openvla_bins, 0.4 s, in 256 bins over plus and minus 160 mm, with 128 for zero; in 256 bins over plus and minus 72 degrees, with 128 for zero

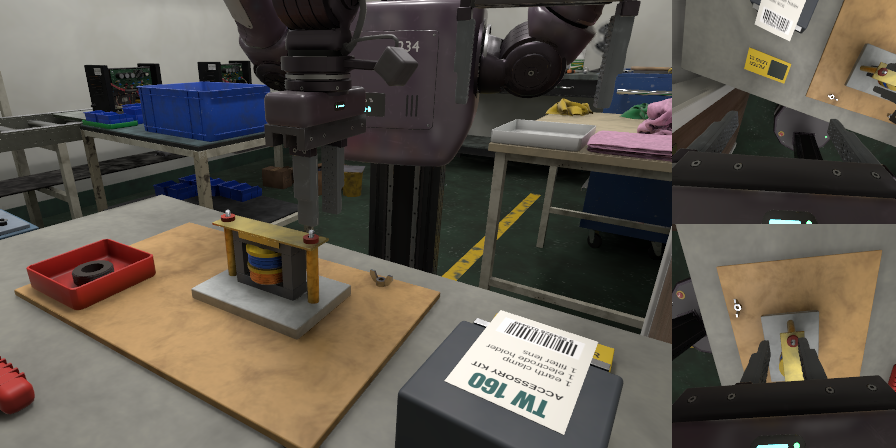R -17 -17 475, 0 93 37, -54 31 -78, 34. L 180 -122 413, 1 93 37, -94 -12 32, 110. Base. Camera 288, -1 -93 -36

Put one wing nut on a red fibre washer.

169 144 166 128 128 128 78 128 128 128 128 128 128 255 128 128 128
